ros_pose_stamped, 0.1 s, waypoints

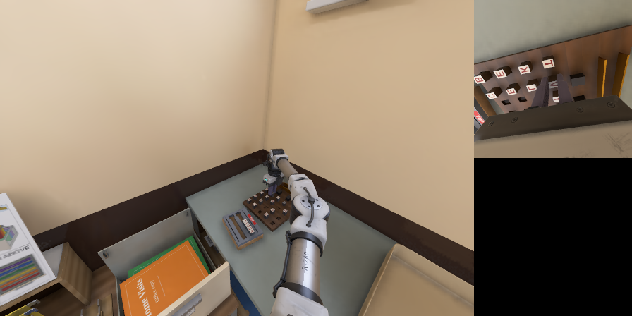R 937 84 842, 0 0 -100, 85 -53 0, 17. Base. Camera 255 32 1424, 82 30 -49, 35 -94 0
pose: {position: {x: 0.9366, y: 0.0842, z: 0.8424}, orientation: {x: 0.875, y: 0.483, z: 0.000, w: 0.003}}
gripper: {position: 0.0170}
base: {forward: 0.0000, left: 0.0000, turn_left: 0.000}

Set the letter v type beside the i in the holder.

pose: {position: {x: 0.9292, y: 0.0876, z: 0.8804}, orientation: {x: 0.876, y: 0.483, z: 0.002, w: 0.005}}
gripper: {position: 0.0000}
base: {forward: -0.0003, left: 0.0000, turn_left: 0.000}
